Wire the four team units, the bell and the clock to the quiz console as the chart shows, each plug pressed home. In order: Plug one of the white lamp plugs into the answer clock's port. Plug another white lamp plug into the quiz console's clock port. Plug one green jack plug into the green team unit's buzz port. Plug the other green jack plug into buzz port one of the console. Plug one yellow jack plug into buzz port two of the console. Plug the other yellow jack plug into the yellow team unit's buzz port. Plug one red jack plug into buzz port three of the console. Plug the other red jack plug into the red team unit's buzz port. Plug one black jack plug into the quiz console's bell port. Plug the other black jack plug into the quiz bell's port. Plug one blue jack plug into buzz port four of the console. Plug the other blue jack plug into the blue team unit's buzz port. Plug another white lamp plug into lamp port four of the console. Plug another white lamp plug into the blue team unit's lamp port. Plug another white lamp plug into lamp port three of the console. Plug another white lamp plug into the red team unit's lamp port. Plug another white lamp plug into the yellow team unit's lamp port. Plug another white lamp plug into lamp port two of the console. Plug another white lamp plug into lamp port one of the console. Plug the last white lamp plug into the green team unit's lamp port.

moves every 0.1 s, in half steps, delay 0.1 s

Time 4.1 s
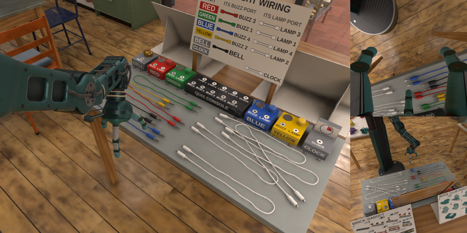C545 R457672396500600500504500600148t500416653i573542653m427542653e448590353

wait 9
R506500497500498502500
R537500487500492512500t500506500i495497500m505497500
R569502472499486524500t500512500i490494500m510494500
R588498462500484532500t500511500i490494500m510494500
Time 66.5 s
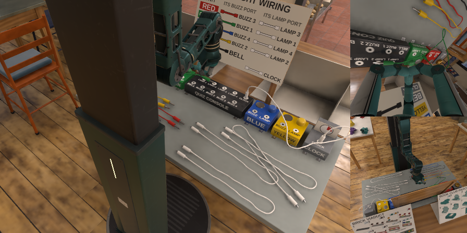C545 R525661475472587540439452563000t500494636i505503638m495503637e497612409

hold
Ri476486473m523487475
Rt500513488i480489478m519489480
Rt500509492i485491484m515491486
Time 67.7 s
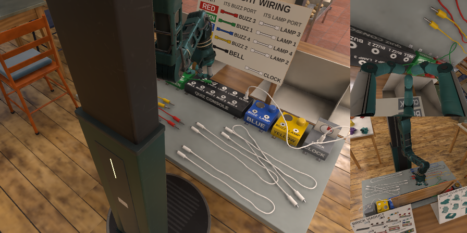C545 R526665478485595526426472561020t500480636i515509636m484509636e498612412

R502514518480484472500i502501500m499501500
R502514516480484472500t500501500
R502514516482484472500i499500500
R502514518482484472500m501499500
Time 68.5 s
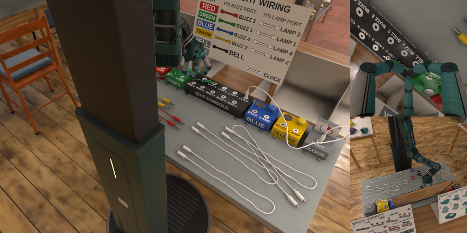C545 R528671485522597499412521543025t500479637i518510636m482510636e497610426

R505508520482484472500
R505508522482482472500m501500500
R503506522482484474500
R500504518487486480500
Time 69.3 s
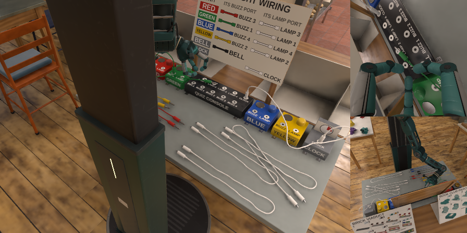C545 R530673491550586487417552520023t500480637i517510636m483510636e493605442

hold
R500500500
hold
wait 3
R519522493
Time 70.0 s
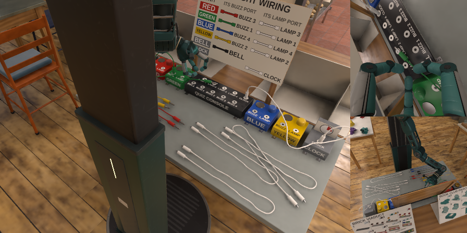C545 R530673491550586488417552520023t500480637i517510636m483510636e493605442

R539542489
R541548488
R527536494
R516526496
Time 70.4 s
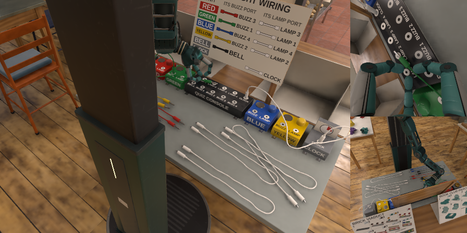C545 R536680489550586487417552520023t500480637i517510636m483510636e495604444

R508518499
R504512499
hold
R500502500
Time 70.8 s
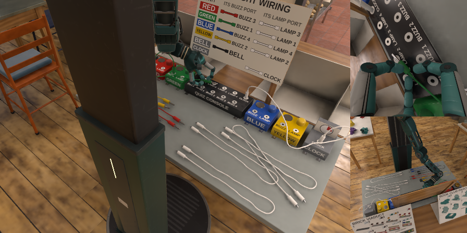C545 R538684489550586488417552520023t500480637i517510636m483510636e495602449

hold
hold
R500502502t500503500i498499500m502499500
Rt500505500i496498500m504498500
R500502502m504498500
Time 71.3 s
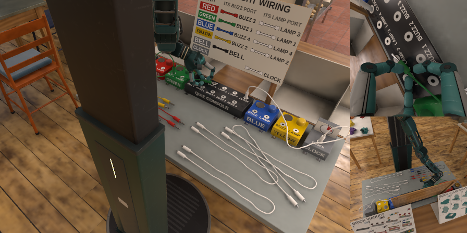C545 R538684489550586488417551520022t500481637i517510636m484510636e495601449

Rt500499500i496498500m504498500
Rt500499500i496497500m504498500
Ri496498500m501500500
Ri496497500
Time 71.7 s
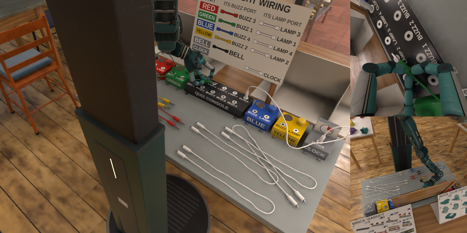C545 R538685489550586488417552520014t500483636i512507637m488507636e495601450

R500500500i496497500m499501500
Ri496497500
Rt500504498i496498496m505497497
Ri497498496
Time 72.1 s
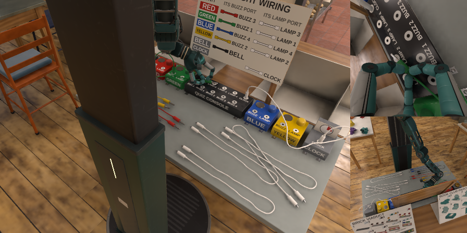C545 R538685489550586488417552520012t500482636i509505637m487507637e495601450

Ri496498496m506497497
R500494500t500503499
R500488500i495497496m506497496
R502476500t500503499i494497496m506496496
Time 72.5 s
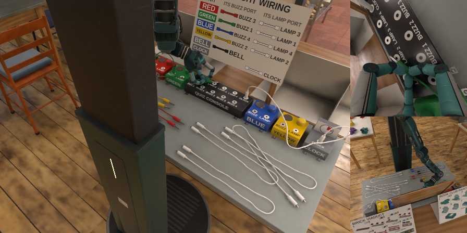C545 R538684489550586488417552520007t500486634i508505636m489506636e495602448

R502468500t500503499i493496495m507496496
R500476500i492496494m508496495
R500490500t500503499i491495494m509495495
Rt500504499i490494493m509495494
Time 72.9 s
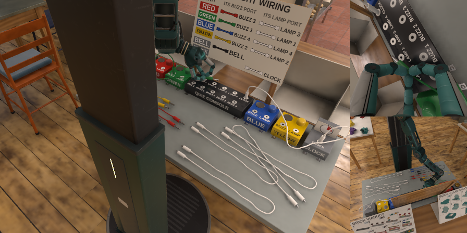C545 R538679489550586488417551520006t500488634i508505637m490506636e496604444

Rt500504498i490494492m510494493
Rt500504498i489493491m511494492
Rt500503499i488493490m512493491
R500498500t500503499i487492490m513493491
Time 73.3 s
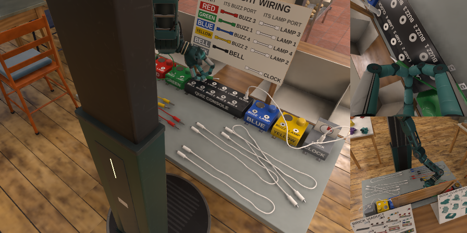C545 R539679489550586488417552520003t500492632i508504637m490506636e496604444

R500492500t500504499i486492489m514492490
R500486498t500504498i485491488m514492489
R500484500t500505497i484491486m515491487
R500488500t500505497i483490486m516491487
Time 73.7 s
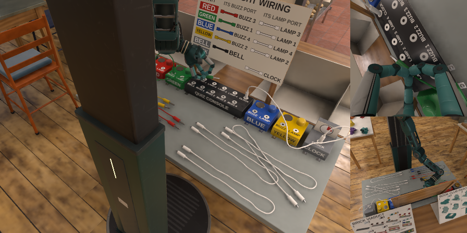C545 R539677489550586488417551520001t500493633i508504638m491505637e496605442

Rt500506496i482490485m517490486
Ri482489484m517490485
Rt500507495i481489483m518489484
Ri480488482m519489483
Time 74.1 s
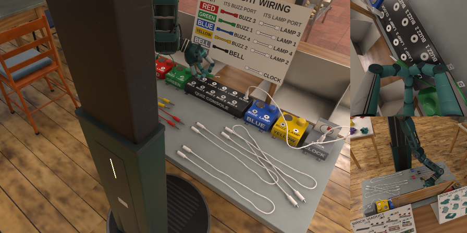C545 R538676489550586488417551520001t500493633i508504638m491505638e496605441

R497500496
R485500480500498500500t500507495
R470502460500496500500
R463502449t500508494
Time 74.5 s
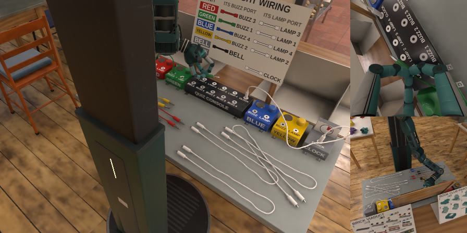C545 R537676487550586488416552519000t500494633i508504638m491505638e495607436

R462502447500496500500
R463502449i479488481
R465506450500498500500m520489482
R467512454t500509494i478487480m521488481
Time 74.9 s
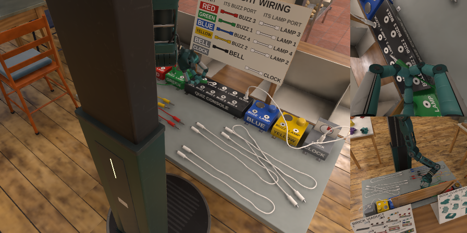C545 R530676477550586489416552517000t500494633i508504638m491505638e494610426

R472518455500502500500
R472520457500506500500t500509493
R472524455500508500500i477487479
R472542461500518500500m521488480
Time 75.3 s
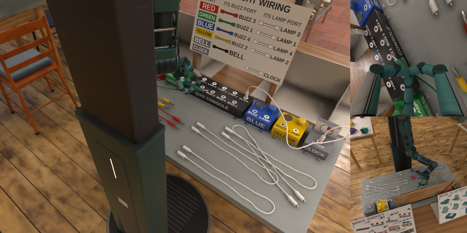C545 R523680468551585489417552519000t500494634i508504639m491505638e493611419

R479558469500530502500
R487560482498534502500t500510491i476486477m522487478
R493552491498530502500t500512490i475485474m524486476
R497536496500518500500t500513489i473484471m526485473
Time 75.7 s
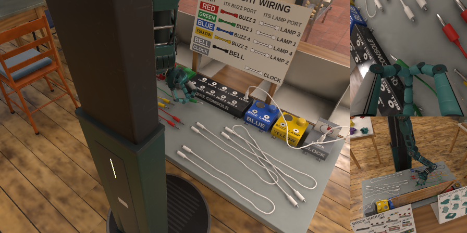C545 R519690460548586481421552533000t500494634i508504639m491505638e491610427

R499522496500508500500
hold
hold
R500500500
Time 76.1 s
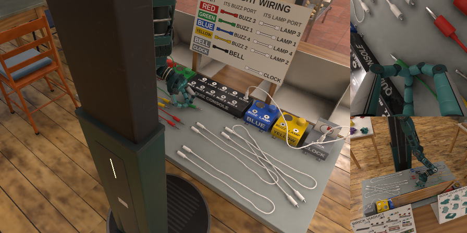C545 R518695460546585477424552539000t500495634i508504639m491505638e489607436

hold
hold
Ri474485473
Rt500507493i480489480m519489481
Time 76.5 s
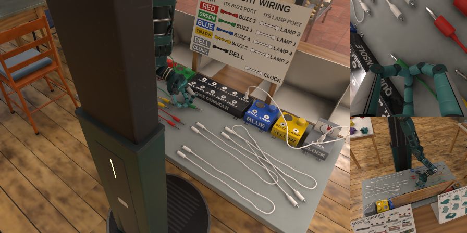C545 R518695460546586477424552539000t500495634i508504639m491505639e489607436

Rt500495499i496498492m504498492
Rt500487502i508505497m493504497
Rt500487503i510506498m491505498
Rt500488504i511506499m490506500
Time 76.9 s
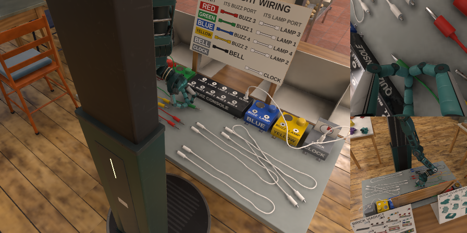C545 R518695460546586477424552539008t500487634i510506635m489506635e489607436

Rt500495501i505503501m495503501
hold
hold
Rt500501500
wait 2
R500498500
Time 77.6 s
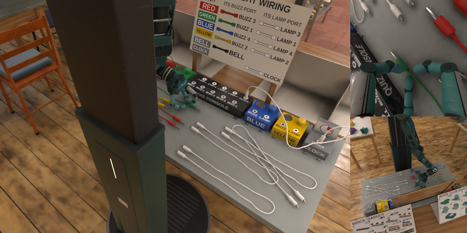C545 R518695460546586477424552539024t500480636i518510636m482510636e489607436

R500490500
R500480500
R500472500
R500466500500498500500
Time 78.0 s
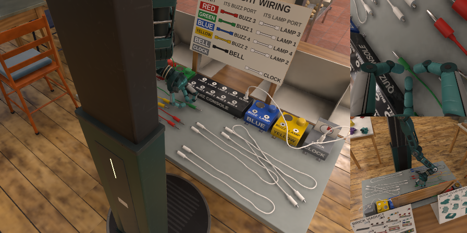C545 R518693460546586477424552539024t500481636i518510636m482510636e490608433

R496468503495486505500
R492474503487474510500
R490478503483470510500
R492478501483468510500
